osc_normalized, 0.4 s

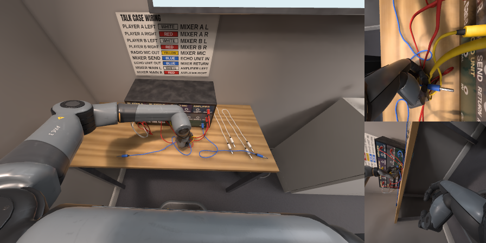R 87 -146 736, 21 96 20, 87 -9 -49, 13, tips 17 26 108, 26 67 109, 6 44 75, -13 41 67. L 483 -24 828, 44 -57 -69, 40 -57 72, 0, tips 15 -36 108, 24 -50 109, 6 -44 67, -13 -41 60. Base. Head 2 52. Camera 124 3 1441, 61 2 -79, 3 -100 0

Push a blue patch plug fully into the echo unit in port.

[0.000, 0.000, 0.000, 0.000, 0.000, 0.000, 0.73, 0.000, 0.000, 0.000, 0.000, 0.000, 0.000, 0.000, 0.000, 0.000, 0.000, 0.000, 0.000, 0.112, -0.026, -0.022, -0.014, 0.095, 0.061, 1.00, 0.000, 0.000, 0.000, 0.000, 0.000, 0.000, 0.000, 0.000, 0.014, 0.001, 0.003, 0.012, 0.000, 0.000, 0.000, 0.000, 0.000]
